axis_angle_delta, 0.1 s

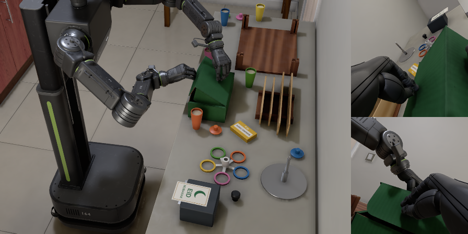R 490 9 125, 71 51 -48, 58 -5 81, 0, tips 11 34 105, 18 41 105, 3 42 105, -10 39 100, -22 43 91. L 599 -10 124, 9 -25 -96, -49 83 -26, 0, tips 11 -39 102, 19 -39 104, 2 -41 106, -10 -39 102, -23 -40 92. Base. Camera 664 -1465 1257, -12 72 -68, 99 16 0

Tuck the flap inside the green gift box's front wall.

right position: 0.2 -0.1 0.1; rotation: -0.57 -0.06 0.82 0.1; thumb: 0.0 0.3 -0.1; index: 0.0 0.1 0.0; middle: 0.0 -0.1 0.0; ring: -0.1 0.3 0.2; little: -0.1 0.1 0.1
left position: -0.1 0.0 -0.1; rotation: 0.63 0.37 -0.68 0.2; thumb: 0.0 0.2 0.0; index: 0.1 0.0 0.0; middle: 0.0 0.2 -0.1; ring: 0.0 0.0 0.0; little: 0.0 0.0 0.0
base: 0.0 0.0 0.0
